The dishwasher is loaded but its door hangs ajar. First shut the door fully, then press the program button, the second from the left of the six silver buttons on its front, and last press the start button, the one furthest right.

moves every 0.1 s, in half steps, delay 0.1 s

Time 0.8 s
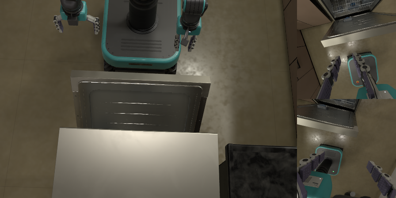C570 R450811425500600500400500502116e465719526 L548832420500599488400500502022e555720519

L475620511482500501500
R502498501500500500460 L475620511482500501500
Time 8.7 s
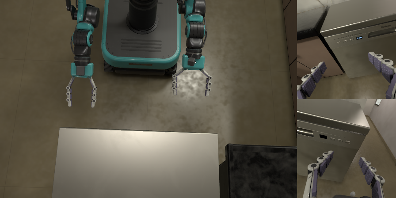C570 R450858375498551414400500503088e459746482 L559854379498553415400500502116e559741484

R501470536
hold
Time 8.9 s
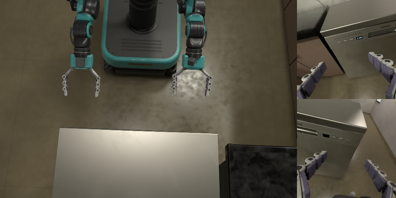C570 R450854381498553415400500503116e459742486 L559853379498553415400500502116e559741484

R500494504
hold
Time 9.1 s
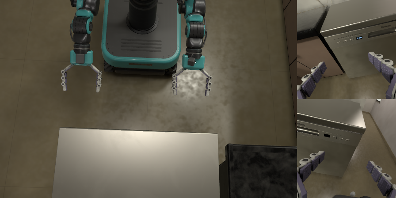C570 R450854382498553415400500503116e459741486 L559854379498553415400500502116e559741484

hold
hold
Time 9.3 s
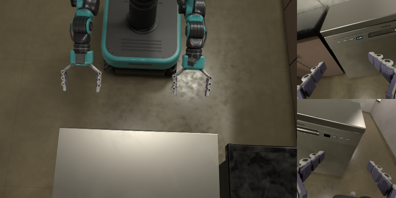C570 R450853382498553415400500503116e459741486 L559854379498553415400500502116e559741484

hold
hold
hold
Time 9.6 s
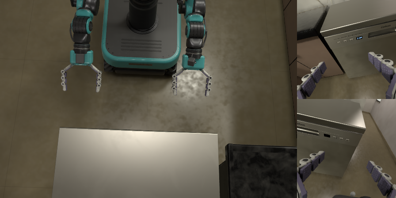C570 R450853382498553415400500503116e459741486 L559854379498553415400500502116e559741484

hold
hold
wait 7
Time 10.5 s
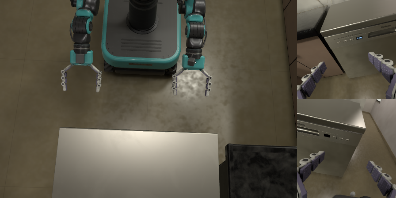C570 R450853382498553415400500503116e459741486 L559854379498553415400500502116e559741484

done
